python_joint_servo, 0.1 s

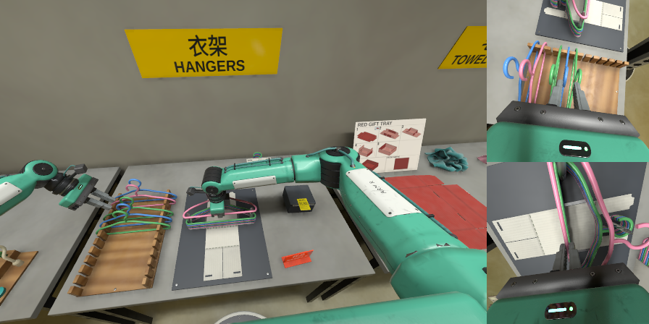R joints 75 11 -101 90 74 -77 -7, 525 47 103, 1 -1 -100, 100 0 1, 6. L joints 49 70 -57 84 112 -77 -85, 562 452 185, 0 -57 -82, -100 0 0, 22. Torso joints 754. Base. Camera 138 -6 742, 73 -8 -68, -11 -99 0
right.servo_j([1.315, 0.191, -1.759, 1.576, 1.296, -1.347, -0.129])
right.gripper.move(0.006)
left.servo_j([0.856, 1.217, -0.999, 1.465, 1.958, -1.344, -1.487])
left.gripper.move(0.022)
torso.move(0.754)
base.move(0.000, 0.000, 0.000)

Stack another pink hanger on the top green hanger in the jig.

right.servo_j([1.266, 0.179, -1.782, 1.531, 1.253, -1.307, -0.143])
right.gripper.move(0.000)
left.servo_j([0.840, 1.182, -1.006, 1.452, 1.935, -1.316, -1.483])
